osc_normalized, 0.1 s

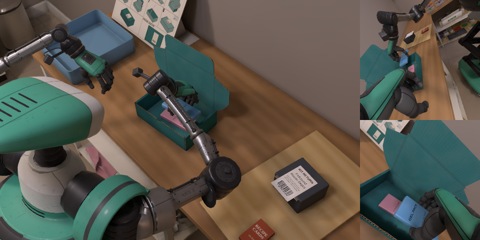R 553 -16 134, -1 0 -100, 100 -4 -1, 53, tips 15 8 124, 21 76 125, 4 76 126, -13 76 122, -27 88 110. L 435 249 170, -1 0 -100, -19 98 0, 35, tips 15 -22 124, 21 -72 125, 4 -72 125, -12 -72 122, -27 -74 109. Base. Camera -155 -641 1157, 49 43 -76, 60 -79 -6

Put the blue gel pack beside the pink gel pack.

[0.050, 0.077, -0.081, 0.002, -0.004, 0.012, 0.21, 0.000, 0.000, 0.000, 0.000, 0.000, 0.000, 0.000, 0.000, 0.000, 0.000, 0.000, 0.000, 0.000, 0.000, 0.000, 0.000, 0.000, 0.000, 0.000, 0.000, 0.000, 0.26, 0.000, 0.000, 0.000, 0.000, 0.000, 0.000, 0.000, 0.000, 0.000, 0.000, 0.000, 0.000, 0.000, 0.000, 0.000, 0.000, 0.000, 0.000]
